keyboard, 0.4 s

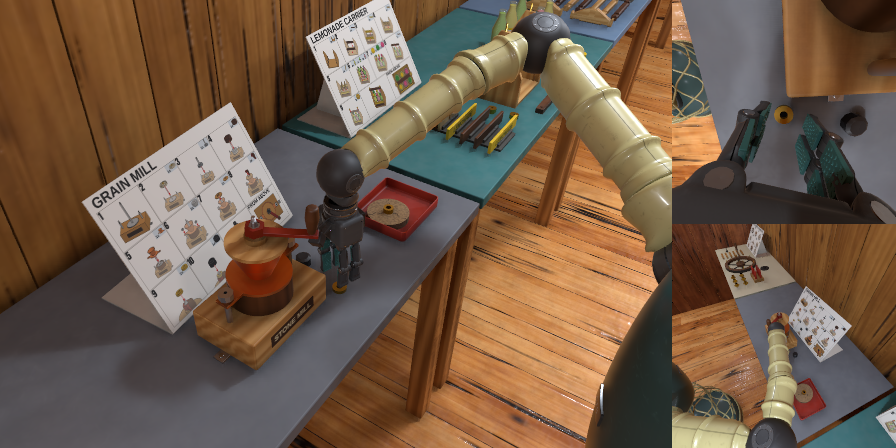R 10 845 892, 0 100 0, -58 0 81, 44. Base. Camera 903, 0 63 77, 100 0 0

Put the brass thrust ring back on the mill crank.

> a2 f34 s1
